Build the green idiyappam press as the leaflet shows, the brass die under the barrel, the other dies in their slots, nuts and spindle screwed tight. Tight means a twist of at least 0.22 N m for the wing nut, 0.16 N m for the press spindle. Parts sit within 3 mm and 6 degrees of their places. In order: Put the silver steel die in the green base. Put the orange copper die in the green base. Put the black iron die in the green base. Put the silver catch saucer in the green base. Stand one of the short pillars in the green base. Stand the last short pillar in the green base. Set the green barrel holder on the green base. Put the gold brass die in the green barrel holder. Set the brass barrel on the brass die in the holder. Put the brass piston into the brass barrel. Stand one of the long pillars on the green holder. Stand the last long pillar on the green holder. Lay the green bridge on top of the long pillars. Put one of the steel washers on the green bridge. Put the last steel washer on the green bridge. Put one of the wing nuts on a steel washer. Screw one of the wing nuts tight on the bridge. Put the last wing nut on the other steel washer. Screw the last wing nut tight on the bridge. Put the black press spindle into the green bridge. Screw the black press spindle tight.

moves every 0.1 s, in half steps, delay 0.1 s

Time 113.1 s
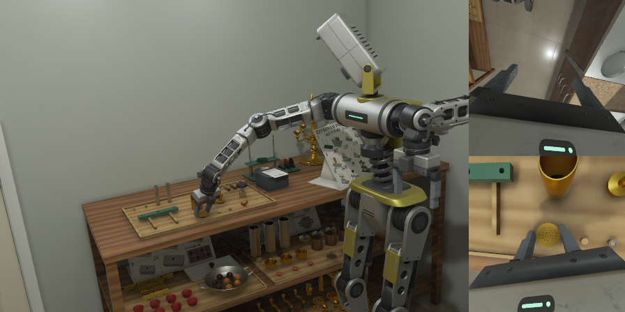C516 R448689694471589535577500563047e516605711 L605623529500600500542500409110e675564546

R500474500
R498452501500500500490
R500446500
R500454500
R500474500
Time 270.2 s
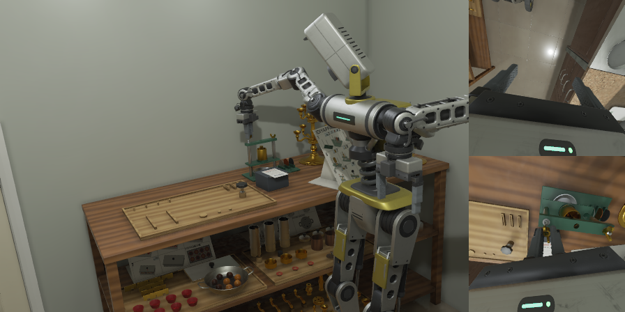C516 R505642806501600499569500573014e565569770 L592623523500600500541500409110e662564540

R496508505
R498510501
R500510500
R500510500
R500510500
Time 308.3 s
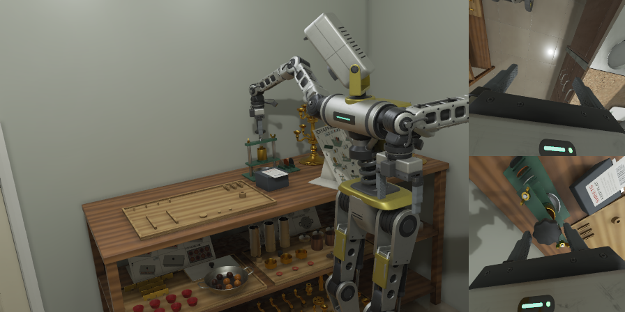C516 R520638814500600500525500403064e567557765 L592623523500600500541500409110e662564540

R502500499500386500500e524520512
R500500500500386500500
R500500500500386500500
R500500500500386500500
R500500500500386500500
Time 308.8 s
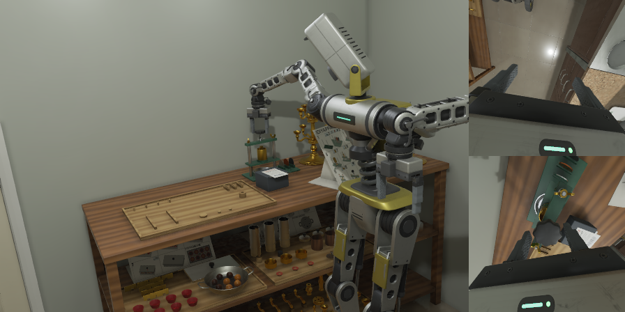C516 R521638814500600500596500474064e572562768 L592623523500600500541500409110e662564540

R500500500500386500500
R500500500500388500500e514520509
R500500500500388500500
R500500500500386500500
R500500500500386500500
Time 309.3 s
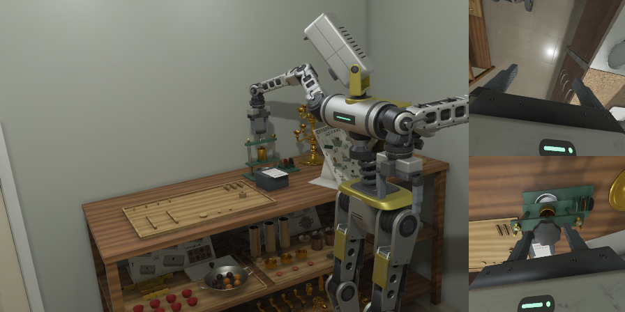C516 R521638814500600500571500570064e575566770 L592623523500600500541500409110e662564540

R500500500500386500500
R500500500500386500500e510520506
R500500500500386500500
R500502500500386500500
R500500500500386500500
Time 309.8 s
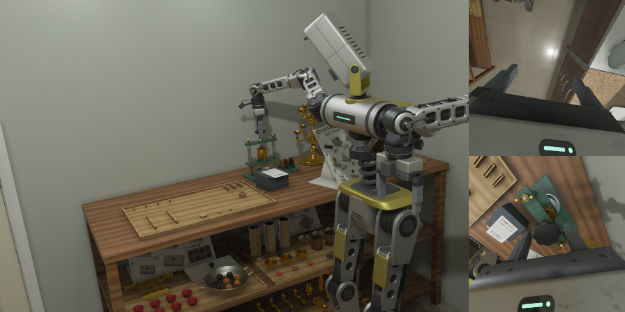C516 R521638814500600500475500597064e577571771 L592623523500600500541500409110e662564540

R500500500500388500500
R500500500500388500500
R500500500500386500500e506516503
R500500500500386500500
R500500500500386500500
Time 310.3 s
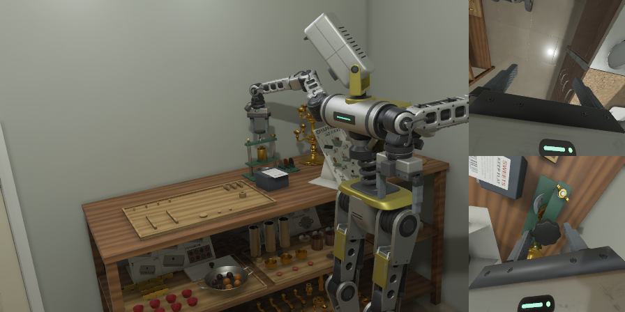C516 R520638814500600500404500527064e578574772 L592623523500600500541500409110e662564540

R500500500500386500500
R500500500500394500500
R500500500500434500500
R500500500500474500500
hold
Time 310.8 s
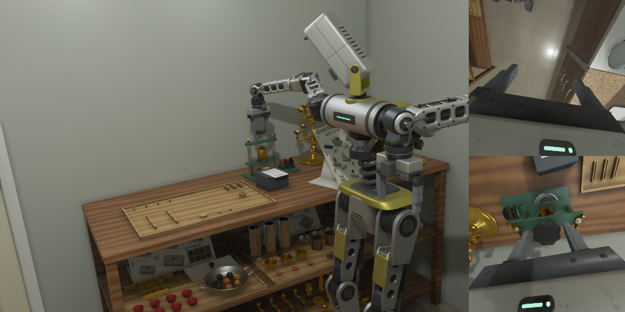C516 R520638814500600500415500448064e579575772 L592623523500600500541500409110e662564540

hold
R500500500500548500482e498502501
R500500500500594500500
R500500500500614500500
R500500500500614500500
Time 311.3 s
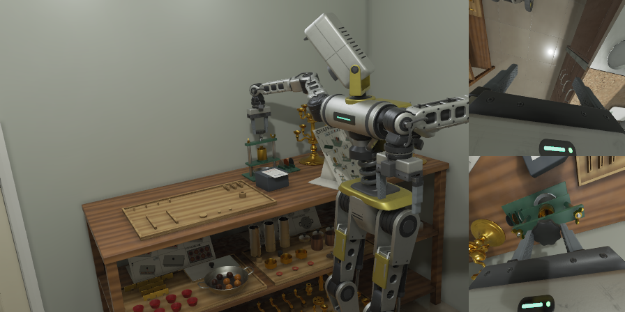C516 R521638814500600500401500488052e579574772 L592623523500600500541500409110e662564540

R500500500500614500492e496494500
R498500501500614500500
R498500501500614500500
R498500501500614500500
R498500501500614500500
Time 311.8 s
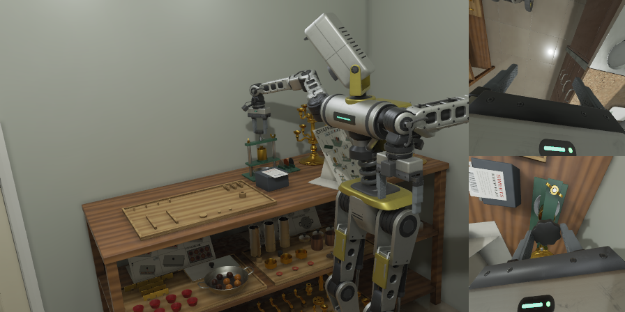C516 R521639814500600500440500580052e577571771 L592623523500600500541500409110e662564540

R498500501500614500500e495490498
R498500501500614500500
R498500501500614500500
R496500502500614500500
R496500502500614500500
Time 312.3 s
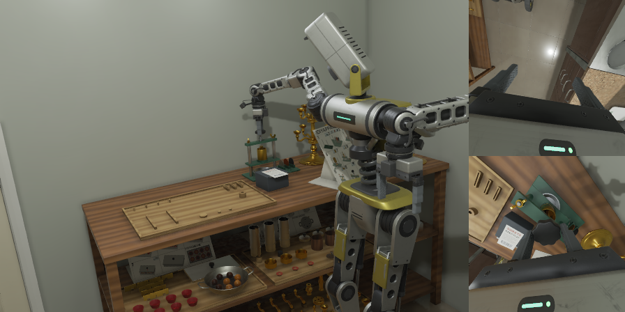C516 R521639814500600500539500592052e575567770 L592623523500600500541500409110e662564540

R496500502500614500500e493488495
R497500504503614501500
R497500504503614501500
R499500503500614500500
R499500503500614500500
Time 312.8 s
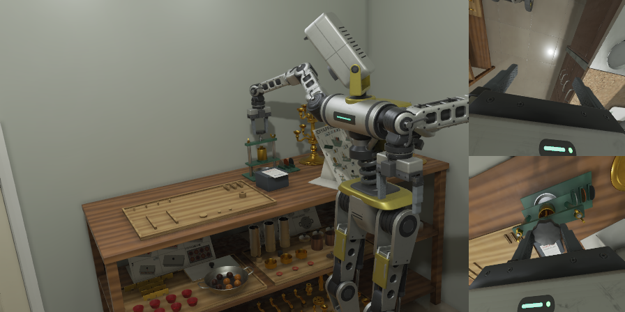C516 R521639814500600500599500512052e573563769 L592623523500600500541500409110e662564540

R499500503502614499500
R499500503502614499500e487486493
R499500503502614499500
R499500503500614500500
R499500503500614500500
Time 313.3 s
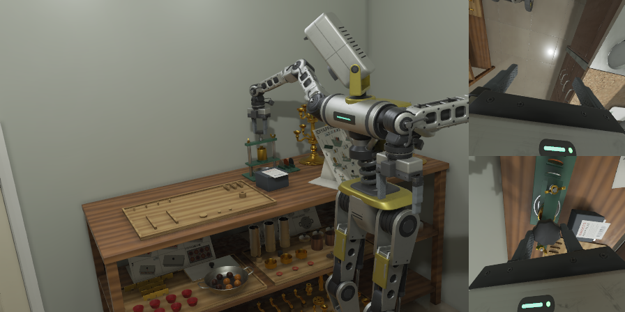C516 R520639814500600500560500420052e569559767 L592623523500600500541500409110e662564540

R501500502500614500500
R501500502500598500511
R501500502500520500500
R500500500502438499500e515512508
R500502500500394500500
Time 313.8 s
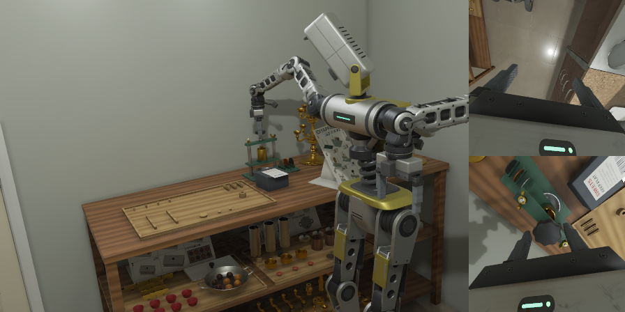C516 R520639814500600500505500400063e567557765 L592623523500600500541500409110e662564540

R500500500500386500500
R500500500500386500500
R499500498500386500500
R500500500500386500500
R500500500500386500500
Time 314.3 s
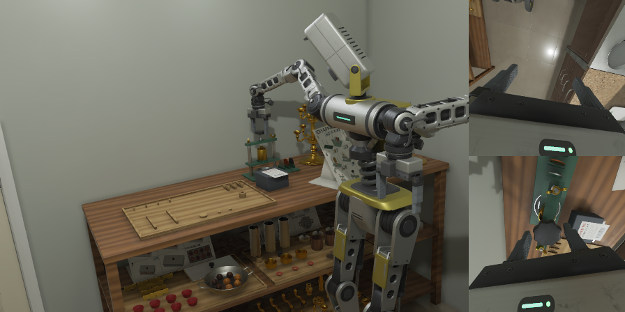C516 R520639814500600500589500454063e571561768 L592623523500600500541500409110e662564540

R500500500500386500500e516520510
R500500500500386500500
R500500500500388500500
R500502500500388500500
R500500500501386502500
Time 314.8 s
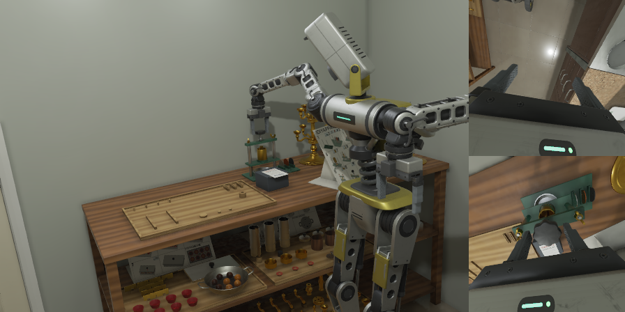C516 R521639814500600500584500554063e574566770 L592623523500600500541500409110e662564540

R500500500500386500500e514522506
R500500500500386500500
R498500501500386500500
R500500500500386500500
R500500500500386500500
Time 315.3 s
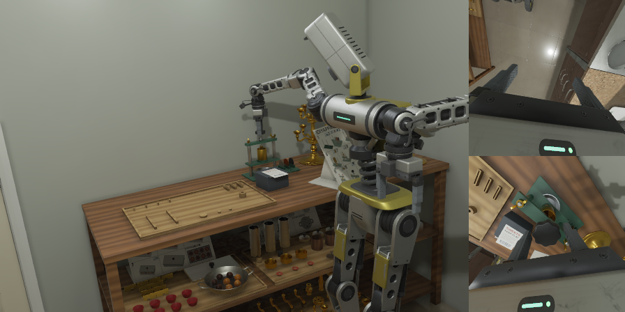C516 R520639814500600500495500600063e577570771 L592623523500600500541500409110e662564540

R500500500500388500500
R500500500500388500500
R500500500500386500500e506516503
R500500500500386500500
R500500500500386500500
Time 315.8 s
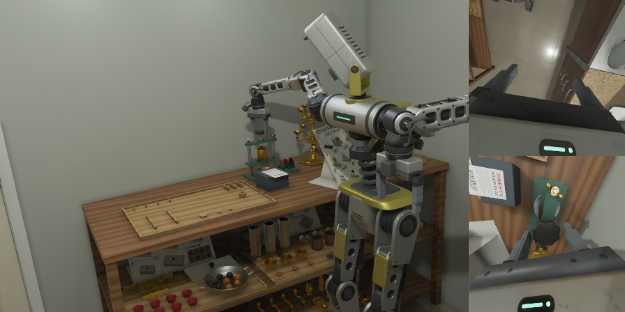C516 R520639814500600500411500546063e578574772 L592623523500600500541500409110e662564540

R500500500500386500500
R500500500500386500500
R500500500500394500500e504514503
R500500500500434500500
R500500500500476500500
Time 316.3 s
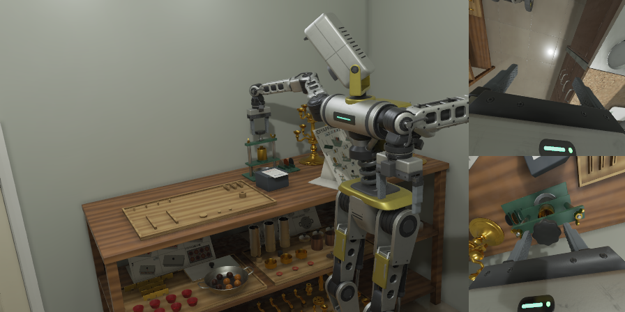C516 R520639814500600500413500451063e579576772 L592623523500600500541500409110e662564540

hold
R500500500500500500500
hold
R500500500500508500482
R500500500500546500500
R500500500500588500500
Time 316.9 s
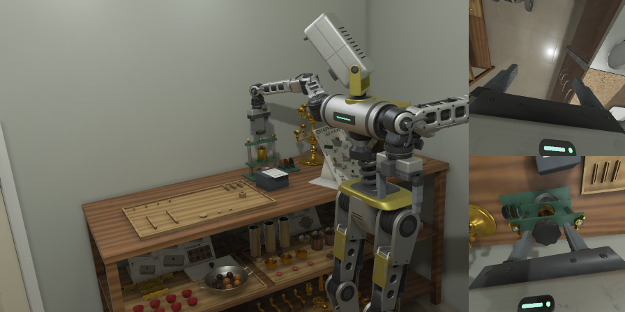C516 R520639814500600500412500453053e579576772 L592623523500600500541500409110e662564540

R500500500500610500500
R500500500500614500500e497494499
R500500500500614500492
R499500498500614500500
R497500499500614500500
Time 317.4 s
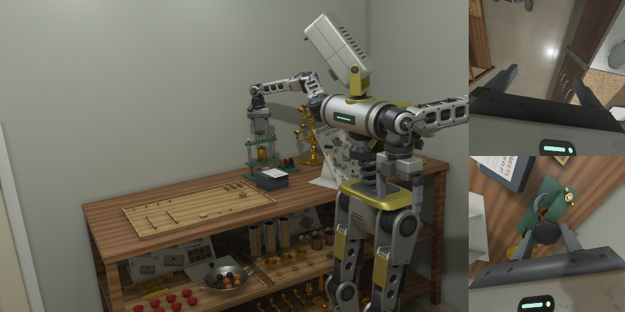C516 R521639814500600500413500548052e578573772 L592623523500600500541500409110e662564540

R497500499500614500500
R497500499500614500500e496492497
R498500501500614500500
R496500502500614500500
R496500502501614502500
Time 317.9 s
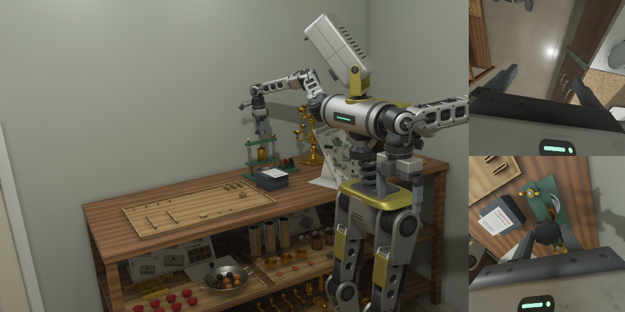C516 R521639814500600499498501600052e576570771 L592623523500600500541500409110e662564540

R496500502501614502500
R496500502500614500500e494488497
R496500502502614499500
R496500502502614499500
R497500504502614499500
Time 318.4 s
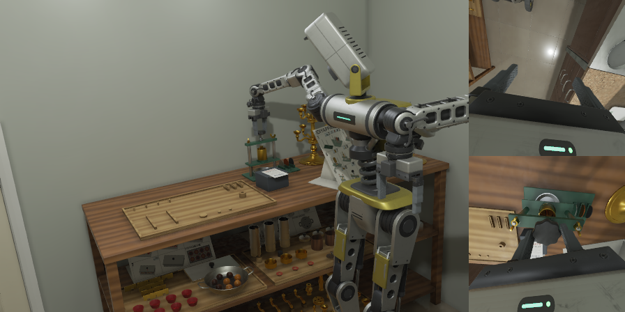C516 R521639814500600499586500551052e574565770 L592623523500600500541500409110e662564540

R497500504502614499500
R497500504502614499500e490488494
R499502503502614499500
R499502503502614499500
R499502503500614500500
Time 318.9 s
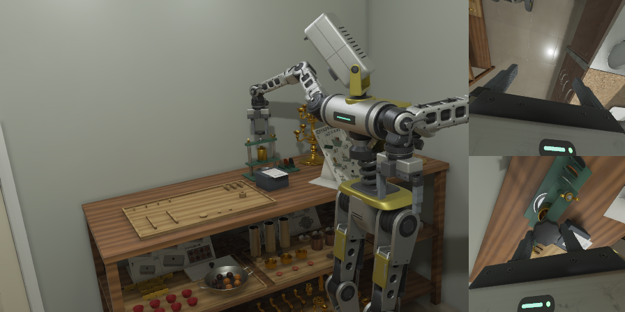C516 R520640814500600500587500451052e571561768 L592623523500600500541500409110e662564540

R499502503500614500500
R499502503500614500500
R501502502500612500500
R501502502502598499511e485488492
R501500502502522499500
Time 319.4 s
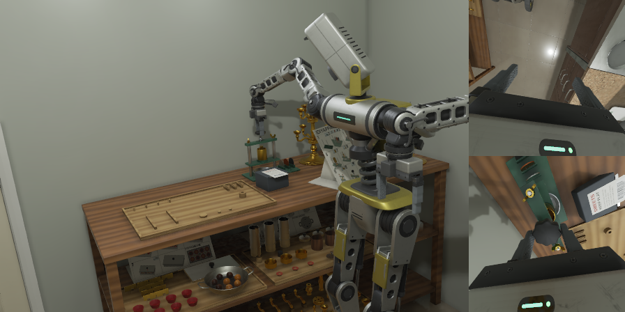C516 R520640814500600500503500400052e566557765 L592623523500600500541500409110e662564540

R500500500500436500500
R500500500500394500500
R500500500500386500500
R500500500500386500500
R500500500500386500500e519520510
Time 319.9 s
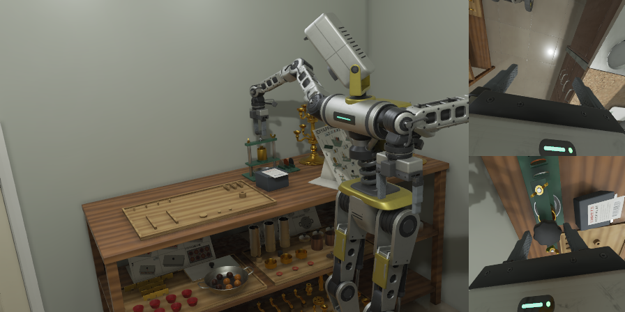C516 R520640814500600500562500422063e570560767 L592623523500600500541500409110e662564540

R500500500500386500500
R500500500500386500500
R500500500502386499500
R500500500502388499500
R500500500500388500500e514522509
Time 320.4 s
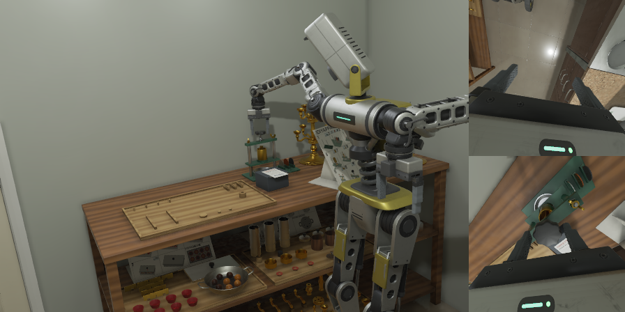C516 R520640814500600500599500515063e573564769 L592623523500600500541500409110e662564540

R500500500500386500500
R500502500500386500500
R500500500500386500500
R500500500500386500500
R500500500500386500500
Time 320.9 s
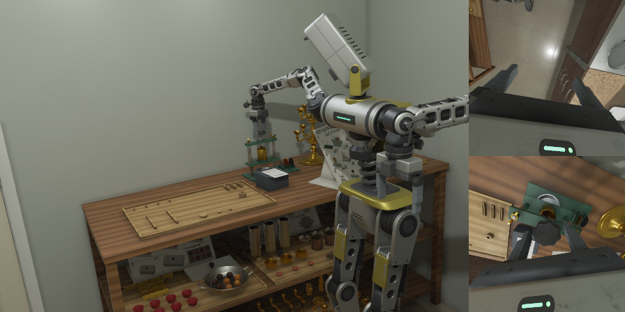C516 R520640814500600500536500593063e576569771 L592623523500600500541500409110e662564540

R500500500500386500500e508522507
R500500500500386500500
R500500500500388500500
R500500500500388500500
R500500500500386500500
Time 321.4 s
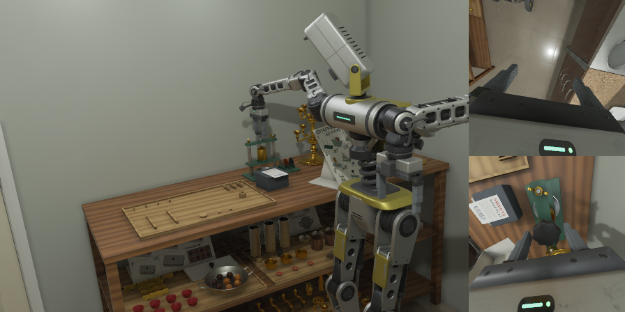C516 R520640814500600500438500578063e578573772 L592623523500600500541500409110e662564540

R500500500500386500500
R500500500500386500500
R500500500500386500500e502514504
R500500500500386500500
R500500500500394500500
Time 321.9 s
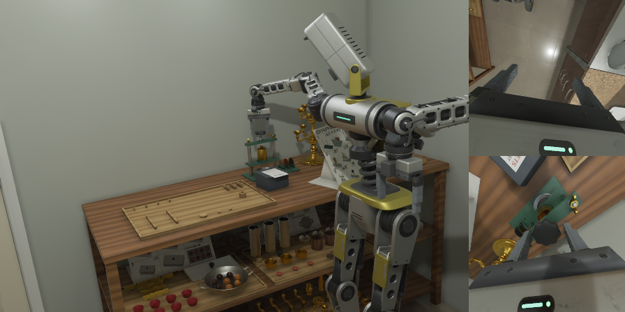C516 R520640814500600500401500485063e579576772 L592623523500600500541500409110e662564540

R500500500502434499500
R500500500502476499500
R500500500500496500500
hold
hold
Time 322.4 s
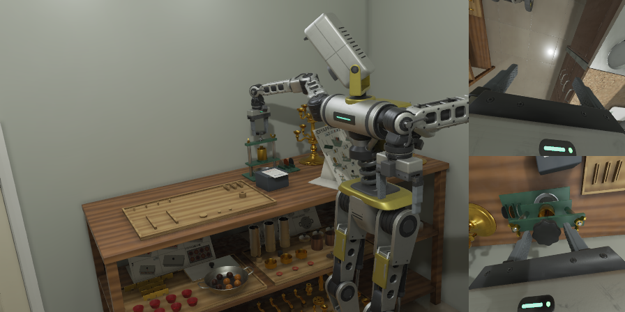C516 R520640814500600500415500447063e579576772 L592623523500600500541500409110e662564540

R500500500500548500482e500500500
R500500500500594500500
R500502500500612500500
R500502500500612500500
R500502500500614500500e497494499
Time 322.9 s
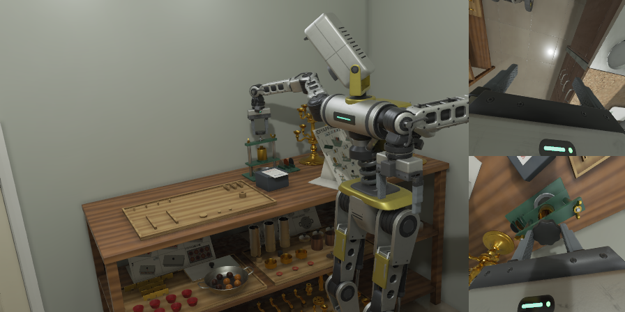C516 R521640814500600500400500509052e578574772 L592623523500600500541500409110e662564540

R498502501500614500492
R498502501500614500500
R498502501500614500500
R498502501500614500500
R498502501501614502500e499492498
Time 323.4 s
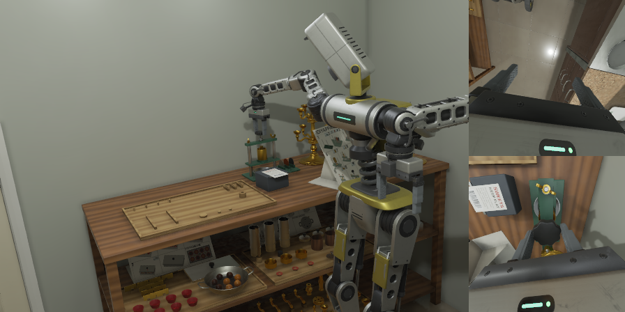C516 R521640814500600500458501591052e577571771 L592623523500600500541500409110e662564540

R498502501501614502500
R496502502500614500500
R496502502500614500500
R496502502502614499500
R496502502502614499500e495488496
